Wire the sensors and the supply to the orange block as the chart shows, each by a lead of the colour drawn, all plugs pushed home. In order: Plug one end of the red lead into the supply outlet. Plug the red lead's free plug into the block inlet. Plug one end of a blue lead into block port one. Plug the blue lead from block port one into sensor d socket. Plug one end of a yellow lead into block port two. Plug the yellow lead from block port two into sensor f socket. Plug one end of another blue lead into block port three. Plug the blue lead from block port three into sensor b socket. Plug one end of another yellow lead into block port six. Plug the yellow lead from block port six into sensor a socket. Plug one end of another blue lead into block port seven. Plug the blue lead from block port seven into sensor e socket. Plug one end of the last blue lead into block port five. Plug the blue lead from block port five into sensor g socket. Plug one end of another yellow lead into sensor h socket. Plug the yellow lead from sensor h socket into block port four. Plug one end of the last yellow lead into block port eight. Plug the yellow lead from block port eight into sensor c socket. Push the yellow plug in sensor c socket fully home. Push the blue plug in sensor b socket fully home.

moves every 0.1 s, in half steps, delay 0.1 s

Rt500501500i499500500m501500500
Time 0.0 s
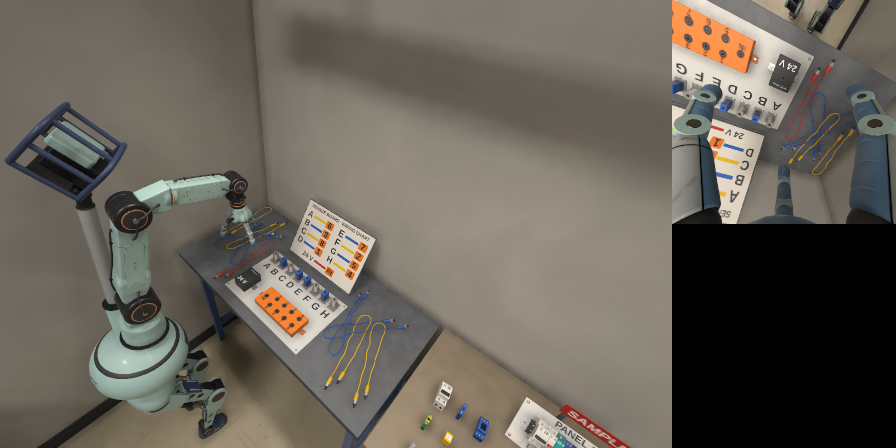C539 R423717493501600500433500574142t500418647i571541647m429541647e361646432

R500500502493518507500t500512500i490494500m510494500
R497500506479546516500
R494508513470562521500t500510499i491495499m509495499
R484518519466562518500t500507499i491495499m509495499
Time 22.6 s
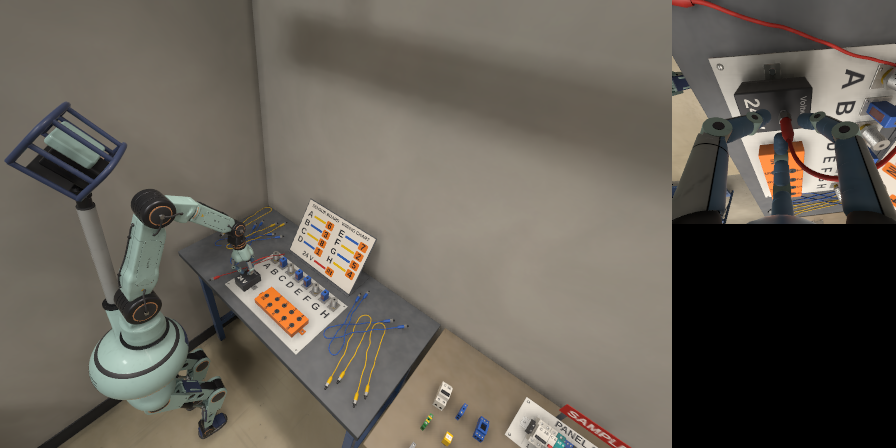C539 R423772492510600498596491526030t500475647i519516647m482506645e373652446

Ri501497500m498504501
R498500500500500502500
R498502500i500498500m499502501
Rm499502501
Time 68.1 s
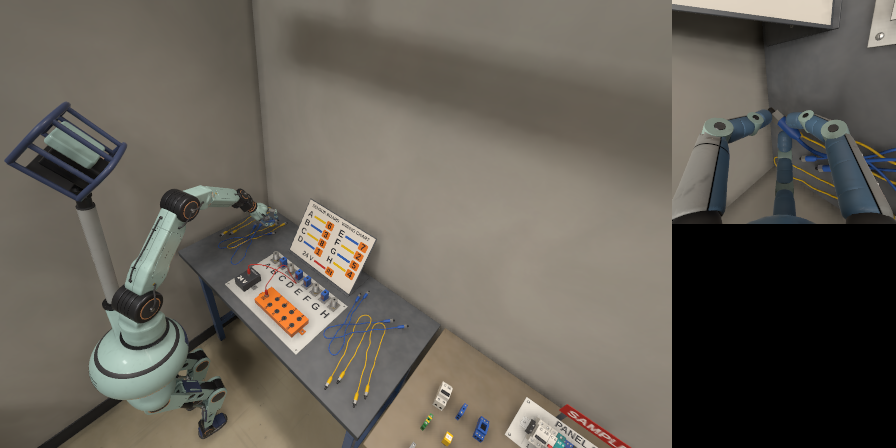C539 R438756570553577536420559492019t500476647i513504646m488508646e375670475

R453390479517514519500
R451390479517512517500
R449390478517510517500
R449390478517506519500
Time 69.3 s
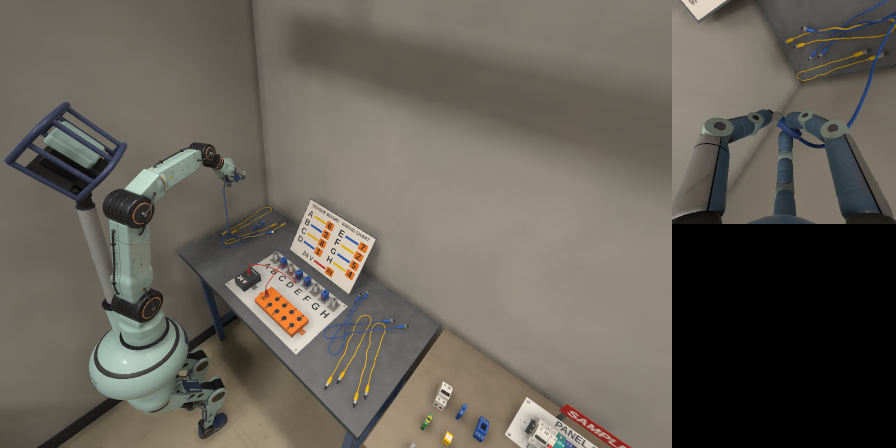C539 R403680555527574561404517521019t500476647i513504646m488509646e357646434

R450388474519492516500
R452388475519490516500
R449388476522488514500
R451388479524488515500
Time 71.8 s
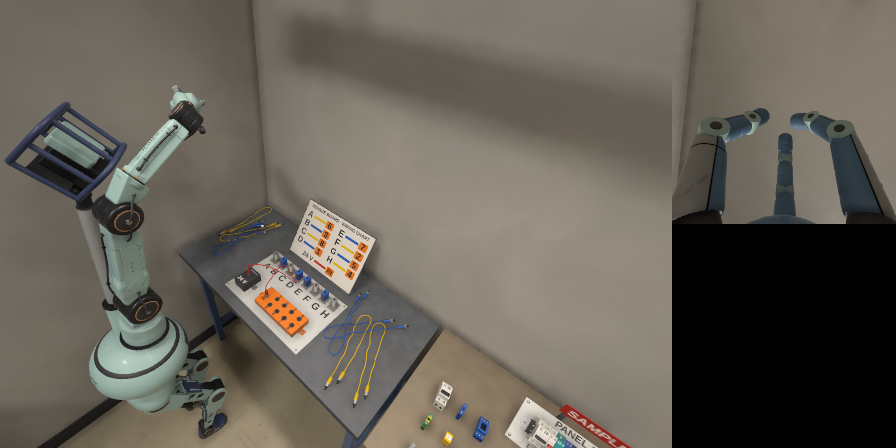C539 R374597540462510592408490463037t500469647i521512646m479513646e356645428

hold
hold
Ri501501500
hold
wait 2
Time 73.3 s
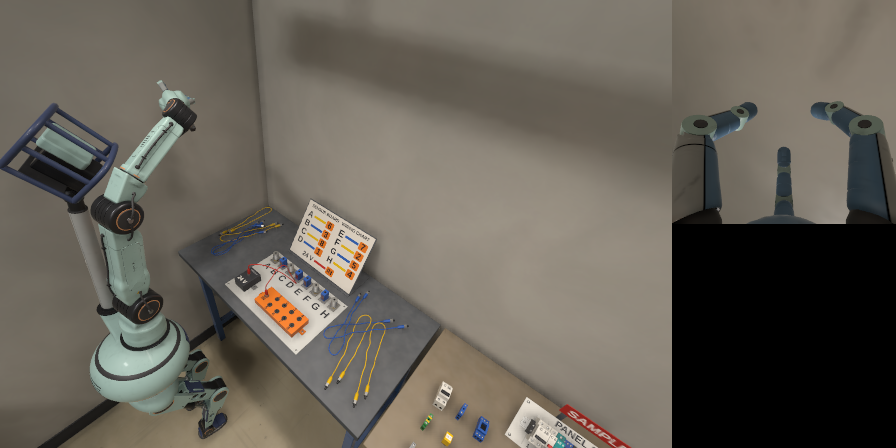C539 R361597542453510588412490454069t500457647i537521646m463521647e356645429

hold
hold
R500502500498500500500
R502508502484502499500
R504518503470504496500
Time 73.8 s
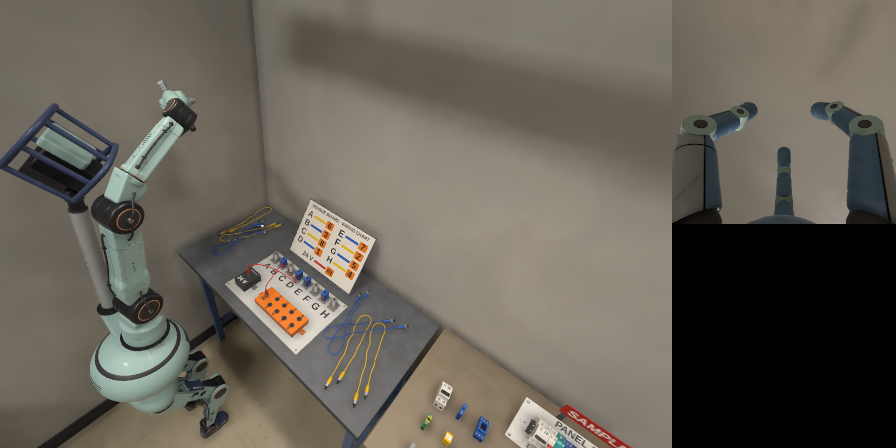C539 R362598542454515587411488455069t500457647i537521646m463522647e357645431

R511544506464506495500
R517570509464508497500
R524596513464508495500
R528612513466506496500
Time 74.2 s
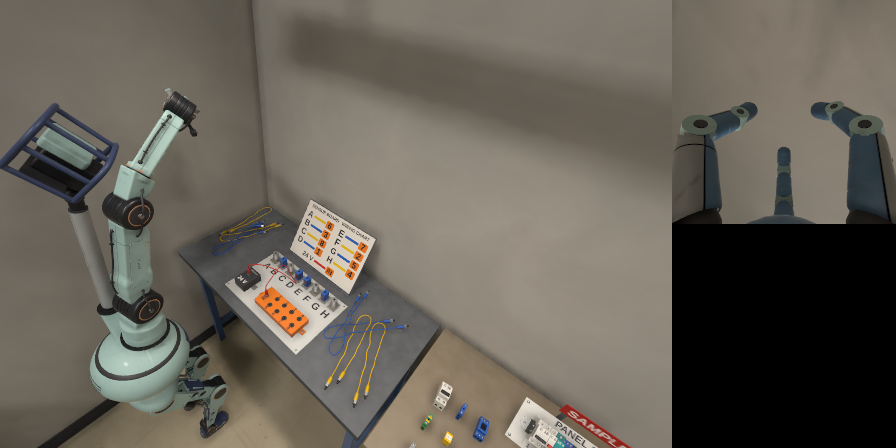C539 R365610543458536584409480463069t500457647i537521646m463522647e359646435

R534618516468506496500
R538618517471506495500
R539620518472506495500
R539620519474506495500
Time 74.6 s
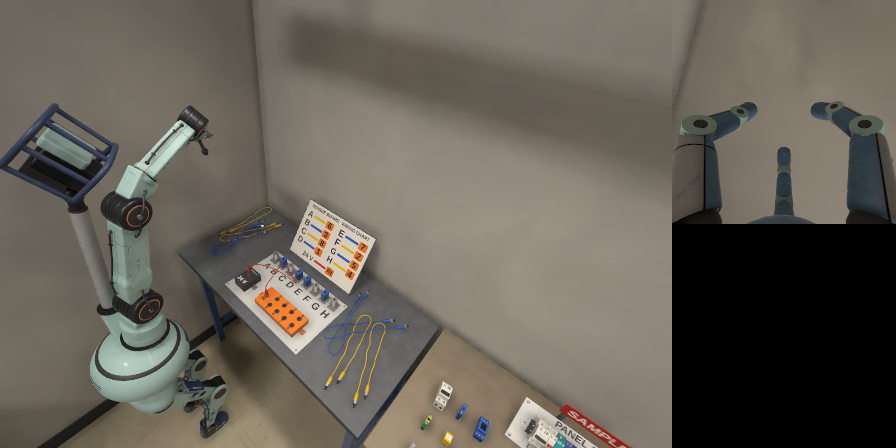C539 R374640547464557574407475473069t500457647i537521646m463522647e359646435

R541622520476506496500
R541620520477504494500
R541620520477506494500
R541622520476506496500
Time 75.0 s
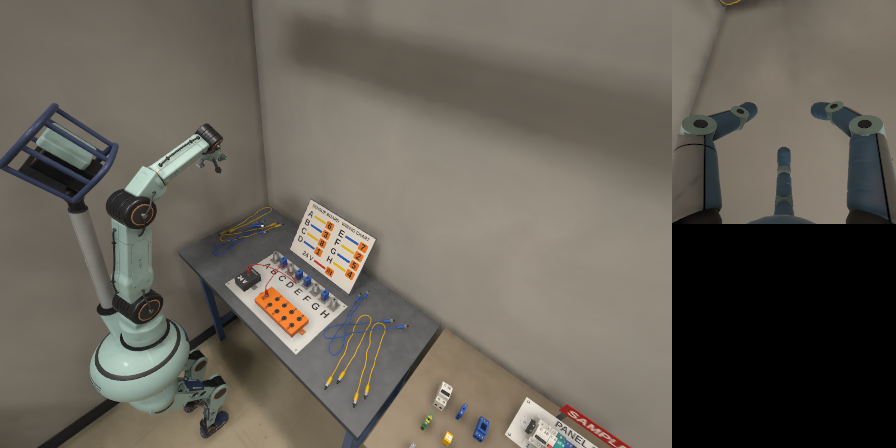C539 R383667552469570564405475481069t500457647i537521646m463522647e361648439

R543622520476506496500
R543624522477506494500
R543620522477506492500
R541618520475506491500
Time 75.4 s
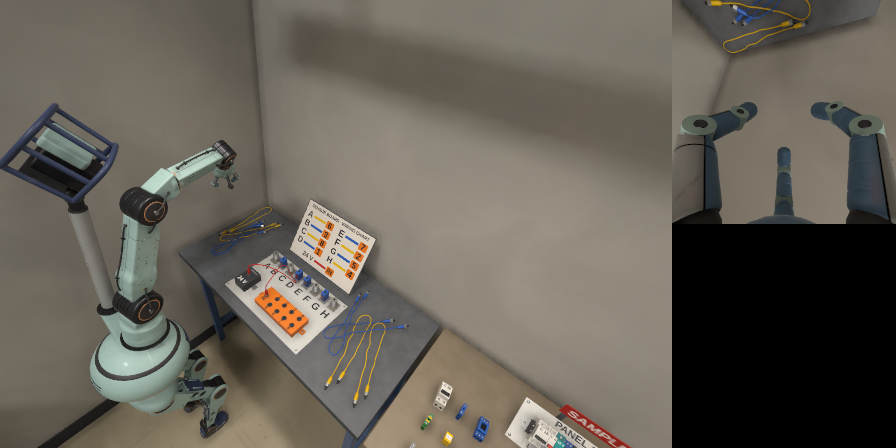C539 R392695556474582552403476489069t500457647i537521646m463522647e366651448

R543620520473508491500
R543616522471508491500
R539600521469508490500
R533584520468508488500
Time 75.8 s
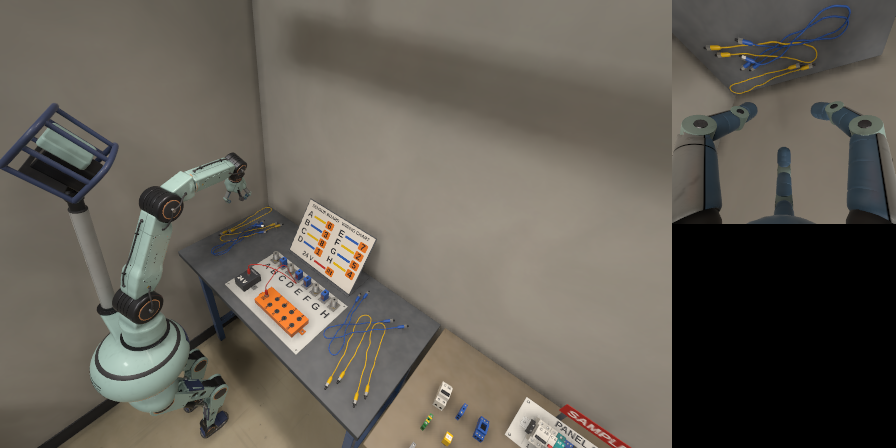C539 R402720560482592534402481499069t500457647i537521646m463522647e372660462

R524564515468508486500
R518542512468510486500
R510524510466510484500
R505516507466508484500
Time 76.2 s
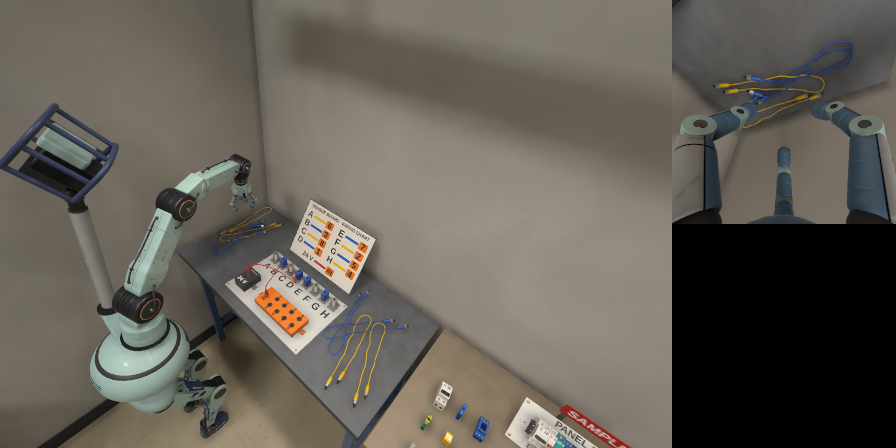C539 R407730562494599510401493510070t500457647i537521646m463522647e375671476

R501508504480504488500
hold
hold
hold
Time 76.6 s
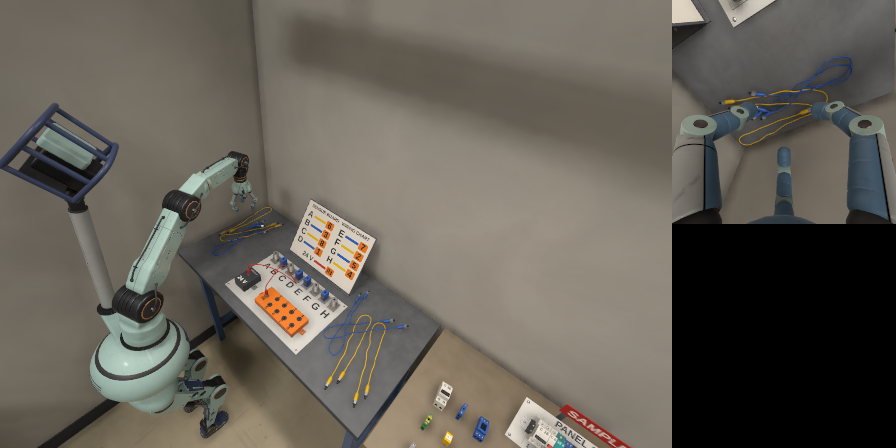C539 R407731562500600502401500512069t500457647i537521646m463522647e375675481

hold
hold
hold
Rt500512500i490494500m510494500
hold
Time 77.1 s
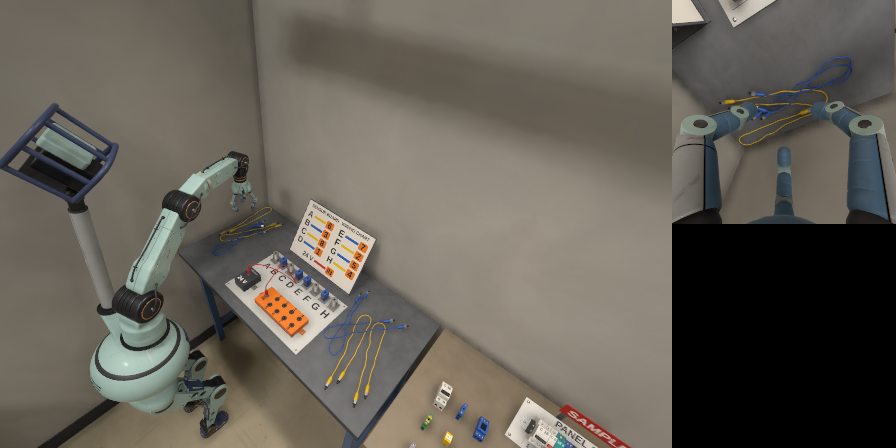C539 R407731562500600502401500512069t500458647i537521646m463521647e375675481

Rt500513500i490494500m511494500
Rt500505499i495497499m505497499
Rt500515494i482489492m519489492
Rt500504499i495497499m505497499
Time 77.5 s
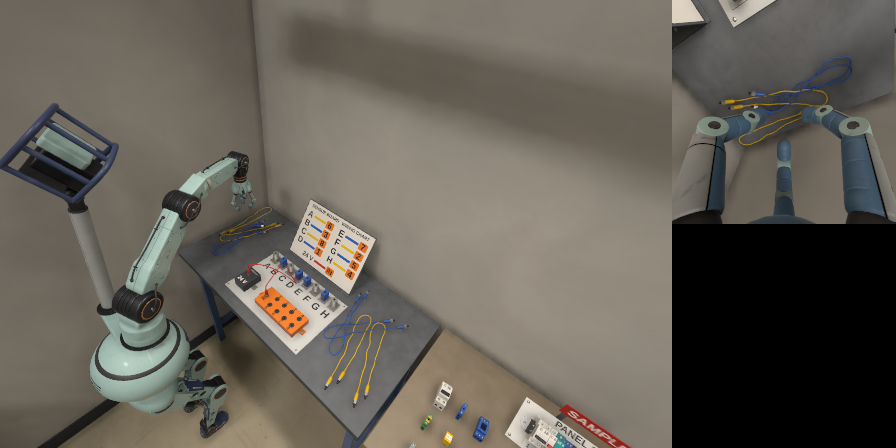C539 R407731562500600502401500512042t500472646i526515646m474515646e375675481

Rt500514495i484491493m516491493
Rt500494503i506504504m493504504
hold
hold
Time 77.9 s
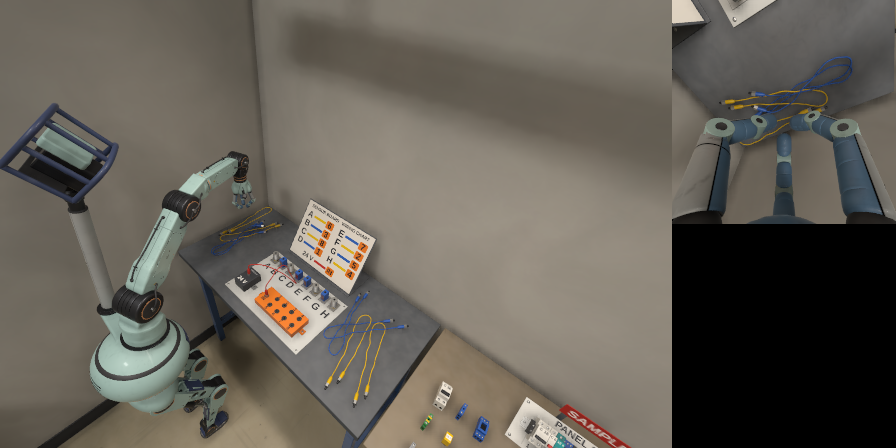C539 R407731562500600502401500512017t500482643i514508642m486508642e375675481

hold
hold
hold
B504501500
B516504500
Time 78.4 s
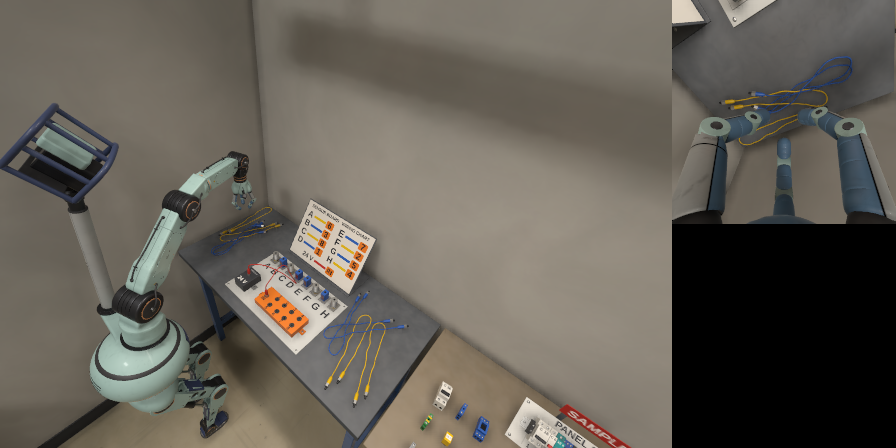C539 R407731562500600502401500512038t500473646i523513646m477514647e375675481

B531507500
B543509500
B549510499
B546510499
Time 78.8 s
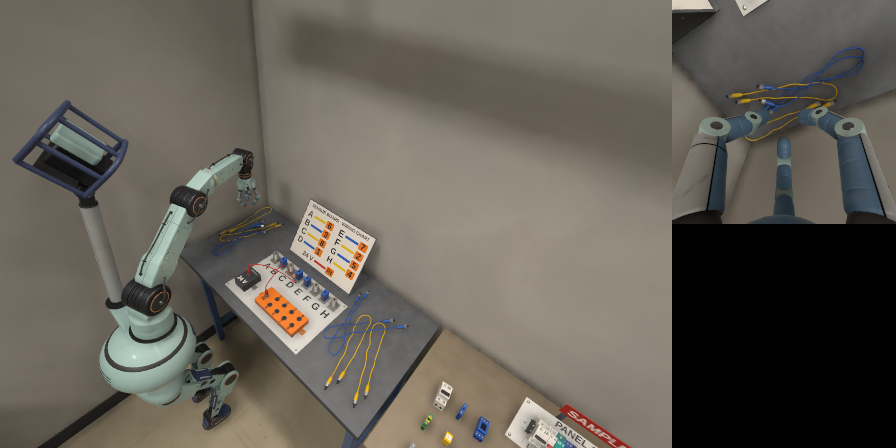C539 R414731575500600502401500512038t500473646i523513646m477514647e383675496

B536508500
B520505500
hold
hold
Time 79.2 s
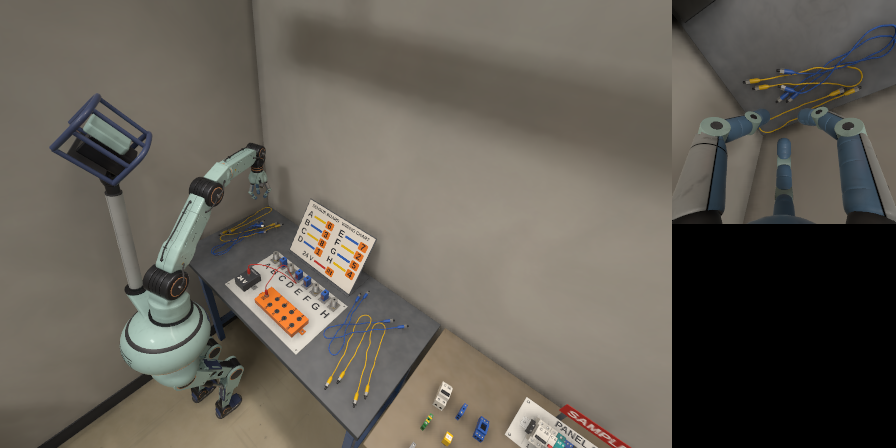C539 R422732588499600501401499512038t500473646i523513646m477514647e389675506

hold
hold
hold
hold
